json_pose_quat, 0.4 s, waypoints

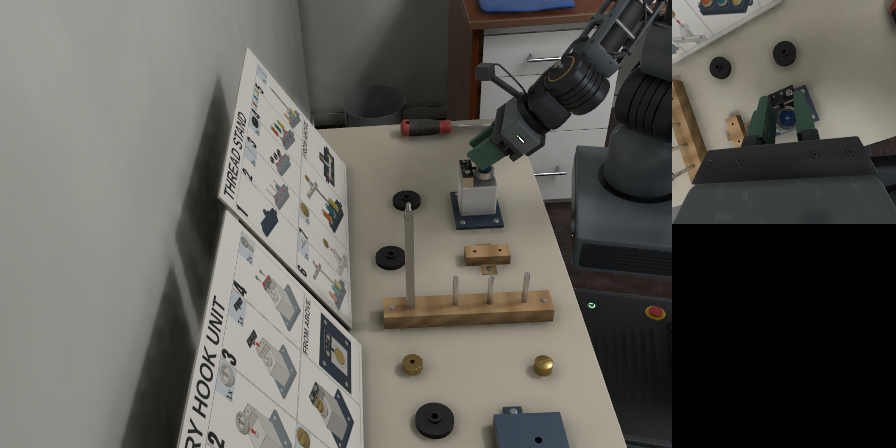R 353 232 121, 71 0 -71, -1 -100 -1, 25. Base. Camera 289 1244 807, 24 -74 -63, -97 -24 -8
{"arm": {"position": [0.353, 0.232, 0.121], "rotation": [0.004, -0.924, 0.008, -0.383], "gripper": 0.025}, "base": [0.000, 0.000, 0.000]}

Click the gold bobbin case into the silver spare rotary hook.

{"arm": {"position": [0.349, 0.266, 0.161], "rotation": [0.015, -0.923, -0.019, -0.383], "gripper": 0.035}}
